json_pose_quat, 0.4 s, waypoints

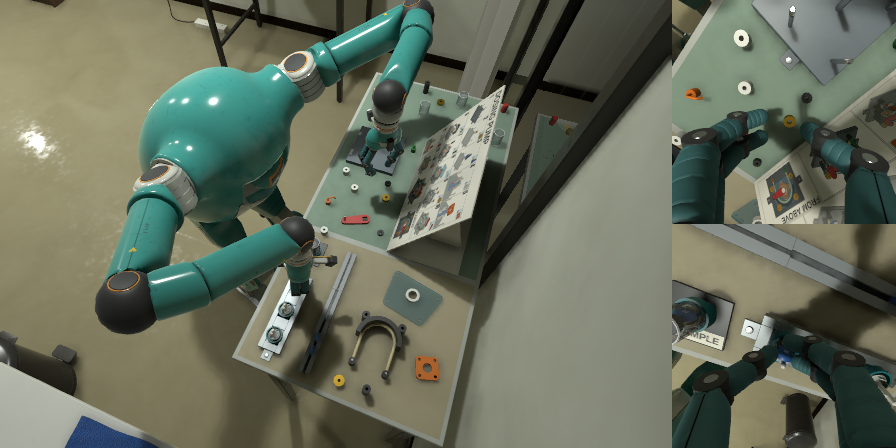R 395 -164 57, -4 -1 -100, 64 -77 -2, 8, tips 0 -14 146, 12 7 146, -12 14 147. L 375 204 112, 0 0 -100, 55 84 0, 30, tips 0 24 145, 12 -23 147, -12 -23 147. Base. Camera 690 -416 965, -30 41 -86, 81 59 0
{"right": {"position": [0.395, -0.164, 0.057], "rotation": [0.002, -0.941, -0.339, 0.022], "gripper": 0.008, "thumb": [0.000, -0.014, 0.146], "index": [0.012, 0.007, 0.146], "middle": [-0.012, 0.014, 0.147]}, "left": {"position": [0.375, 0.204, 0.112], "rotation": [0.002, 0.286, 0.958, 0.000], "gripper": 0.030, "thumb": [0.000, 0.024, 0.145], "index": [0.012, -0.023, 0.147], "middle": [-0.012, -0.023, 0.147]}, "base": [0.000, 0.000, 0.000]}

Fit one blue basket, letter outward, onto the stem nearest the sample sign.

{"right": {"position": [0.394, -0.165, 0.051], "rotation": [0.002, -0.942, -0.335, 0.009], "gripper": 0.006, "thumb": [0.000, -0.012, 0.145], "middle": [-0.012, 0.012, 0.146]}, "left": {"position": [0.375, 0.205, 0.112], "thumb": [0.000, 0.024, 0.146]}}
